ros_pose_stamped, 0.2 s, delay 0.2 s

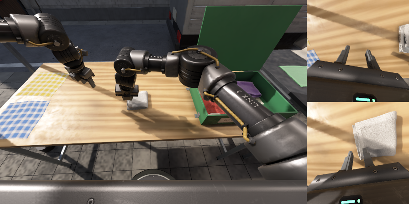R 548 149 872, 26 19 -95, 11 -98 -16, 29. L 586 352 951, 20 9 -97, -37 -91 -16, 49. Base. Head 0 52. Camera 125 0 1378, 61 0 -79, 0 -100 0
right_pose: {position: {x: 0.5483, y: 0.1492, z: 0.8717}, orientation: {x: -0.986, y: -0.042, z: -0.135, w: 0.089}}
right_gripper: {position: 0.0293}
left_pose: {position: {x: 0.5862, y: 0.3518, z: 0.9512}, orientation: {x: -0.974, y: 0.198, z: -0.091, w: 0.064}}
left_gripper: {position: 0.0485}
base: {forward: 0.0000, left: 0.0000, turn_left: 0.000}
head: {pan: 0.000, tilt: 0.908}

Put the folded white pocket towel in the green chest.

right_pose: {position: {x: 0.5520, y: 0.1432, z: 0.8872}, orientation: {x: -0.987, y: -0.042, z: -0.131, w: 0.085}}
base: {forward: -0.0001, left: 0.0000, turn_left: 0.000}
